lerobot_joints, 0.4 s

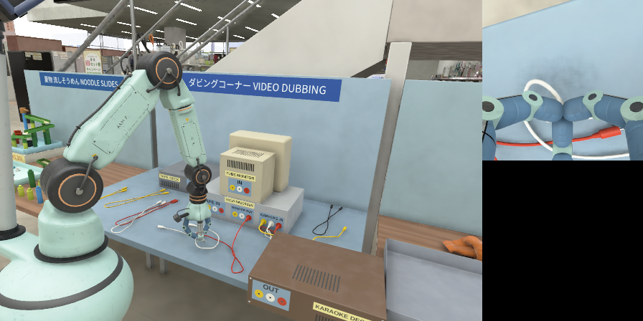R joints 22 31 129 10 14 -75, 327 -139 40, -1 0 -100, 71 70 0, 1, tips 0 -8 133, 7 4 134, -8 4 133. Torso joints 295. Base. Camera -439 -661 622, 86 41 -29, 44 -90 4
{"j1.pos": 21.6, "j2.pos": 30.9, "j3.pos": 129.3, "j4.pos": 9.5, "j5.pos": 14.3, "j6.pos": -75.2, "grip.pos": 1, "thumb_x.pos": 0.0, "thumb_y.pos": -8.2, "thumb_z.pos": 133.4, "index_x.pos": 7.1, "index_y.pos": 4.3, "index_z.pos": 133.8, "middle_x.pos": -8.0, "middle_y.pos": 4.4, "middle_z.pos": 133.2, "t1.pos": 294.7, "forward.pos": 0.0, "left.pos": 0.0, "turn_left.pos": 0.0}

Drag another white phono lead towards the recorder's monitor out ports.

{"j1.pos": 25.3, "j2.pos": 35.7, "j3.pos": 128.2, "j4.pos": 13.5, "j5.pos": 10.7, "j6.pos": -82.9, "grip.pos": 0, "thumb_x.pos": 0.0, "thumb_y.pos": -1.8, "thumb_z.pos": 129.1, "index_x.pos": -2.8, "index_y.pos": -1.0, "index_z.pos": 126.6, "middle_x.pos": 2.1, "middle_y.pos": -1.0, "middle_z.pos": 126.4, "t1.pos": 294.7, "forward.pos": 0.0, "left.pos": 0.0, "turn_left.pos": 0.0}
